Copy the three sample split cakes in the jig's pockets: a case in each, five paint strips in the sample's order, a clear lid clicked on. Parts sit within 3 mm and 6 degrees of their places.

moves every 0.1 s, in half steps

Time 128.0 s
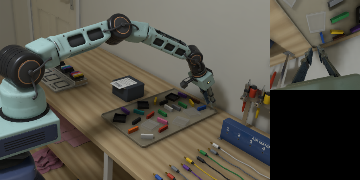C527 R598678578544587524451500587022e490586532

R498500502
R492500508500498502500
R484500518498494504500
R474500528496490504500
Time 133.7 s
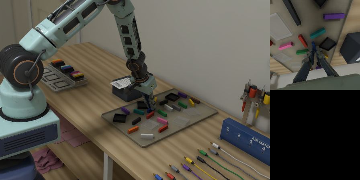C527 R531685576529589534424500565009e484548516

hold
R500500500500500500500
hold
hold
hold
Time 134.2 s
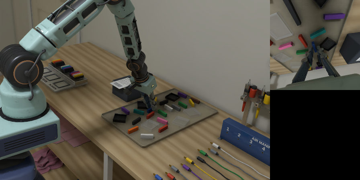C527 R531685576529589535424500565018e484548516

R500490500
R500478500500500500540
R498462500498496502540
R494450496494490504540e416464548
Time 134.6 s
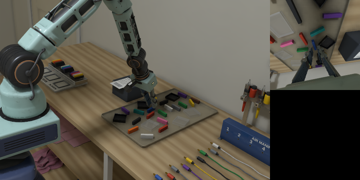C527 R531681576528589534423500564025e479544518

R478440488490482508540e402462550
R462440478486478510500e414464530
R452456466482478510500
R446476462480476508500
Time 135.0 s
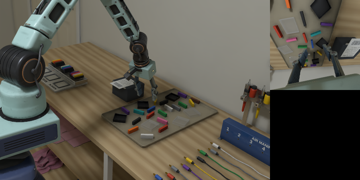C527 R523669572517594530414500551064e461536524

R444488462480474508500
R442496462480476510500
R442504462480476508500
R440510464478474506500
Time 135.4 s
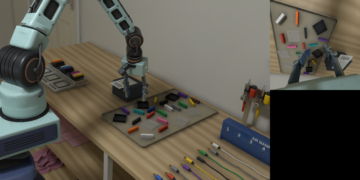C527 R510667564507598518406500534064e454533524

R442522464478474506500
R446536466480476506500
R460546474482478504500
R472548484486482502500
